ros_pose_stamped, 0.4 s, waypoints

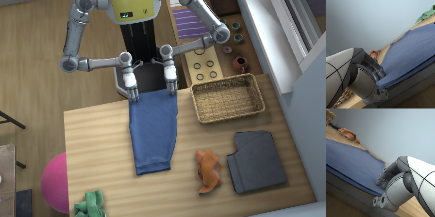R 497 -83 8, 52 0 -85, 85 0 52, 26, tips 15 29 134, 25 71 136, 6 72 136, -11 72 131. L 497 125 8, 53 0 -85, -85 0 -53, 29, tips 15 -26 134, 25 -72 136, 6 -72 135, -11 -72 132. Base. Camera 1225 4 1534, -38 4 -92, 18 98 -4
right_pose: {position: {x: 0.4971, y: -0.0830, z: 0.0083}, orientation: {x: 0.680, y: 0.681, z: 0.193, w: 0.191}}
right_gripper: {position: 0.0265}
right_thumb: {thumb_x: 0.0150, thumb_y: 0.0290, thumb_z: 0.1343}
right_index: {index_x: 0.0249, index_y: 0.0715, index_z: 0.1357}
right_middle: {middle_x: 0.0062, middle_y: 0.0720, middle_z: 0.1361}
right_ring: {ring_x: -0.0109, ring_y: 0.0717, ring_z: 0.1310}
left_pose: {position: {x: 0.4969, y: 0.1246, z: 0.0076}, orientation: {x: -0.681, y: 0.679, z: -0.195, w: 0.192}}
left_gripper: {position: 0.0292}
left_thumb: {thumb_x: 0.0146, thumb_y: -0.0264, thumb_z: 0.1344}
left_index: {index_x: 0.0251, index_y: -0.0716, index_z: 0.1360}
left_middle: {middle_x: 0.0062, middle_y: -0.0720, middle_z: 0.1353}
left_ring: {ring_x: -0.0110, ring_y: -0.0718, ring_z: 0.1316}
base: {forward: 0.0000, left: 0.0000, turn_left: 0.000}

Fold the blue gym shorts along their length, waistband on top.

right_pose: {position: {x: 0.4996, y: -0.0830, z: 0.0122}, orientation: {x: 0.691, y: 0.694, z: 0.141, w: 0.143}}
right_gripper: {position: 0.0144}
right_thumb: {thumb_x: 0.0163, thumb_y: 0.0388, thumb_z: 0.1323}
right_index: {index_x: 0.0239, index_y: 0.0632, index_z: 0.1338}
right_middle: {middle_x: 0.0061, middle_y: 0.0659, middle_z: 0.1340}
right_ring: {ring_x: -0.0109, ring_y: 0.0632, ring_z: 0.1310}
left_pose: {position: {x: 0.4987, y: 0.1243, z: 0.0114}, orientation: {x: -0.693, y: 0.692, z: -0.143, w: 0.143}}
left_gripper: {position: 0.0186}
left_thumb: {thumb_x: 0.0152, thumb_y: -0.0321, thumb_z: 0.1336}
left_index: {index_x: 0.0251, index_y: -0.0676, index_z: 0.1350}
left_middle: {middle_x: 0.0063, middle_y: -0.0683, middle_z: 0.1348}
left_ring: {ring_x: -0.0110, ring_y: -0.0656, ring_z: 0.1316}
